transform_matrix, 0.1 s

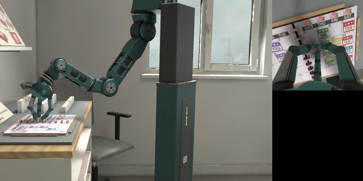R 337 463 905, 19 -1 -98, -14 -99 -2, 19, tips 0 -18 152, 15 9 152, -15 9 152. Base. Camera -799 1478 1205, 52 -84 -12, -85 -53 2
matrix: 0.971 -0.141 0.191 0.337 -0.143 -0.990 -0.006 0.463 0.190 -0.022 -0.982 0.905; gripper: 0.019; thumb: 0.000 -0.018 0.152; index: 0.015 0.009 0.152; middle: -0.015 0.009 0.152
base: 0.000 0.000 0.000

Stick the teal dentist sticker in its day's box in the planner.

matrix: 0.956 -0.095 0.279 0.346 -0.119 -0.991 0.068 0.472 0.270 -0.099 -0.958 0.902; gripper: 0.024; thumb: 0.000 -0.021 0.152; index: 0.017 0.010 0.152; middle: -0.017 0.010 0.152
